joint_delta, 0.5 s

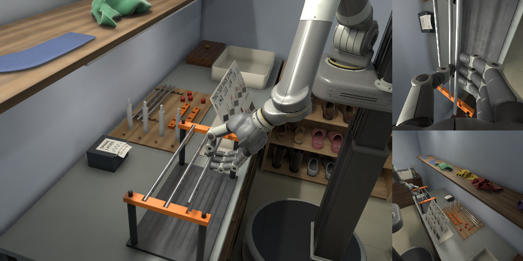R joints -62 42 11 104 -85 54 -66, 409 508 242, 62 -2 -78, -78 2 -62, 6, tips 0 -17 175, 30 12 178, 0 13 177, -30 13 177. Torso joints 913. Base. Camera 262 1267 820, 22 -81 -54, -95 -30 5

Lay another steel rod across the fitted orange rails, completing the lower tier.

R497513497498490491518494t500509496i500495498m500493497r500495498 B500500500
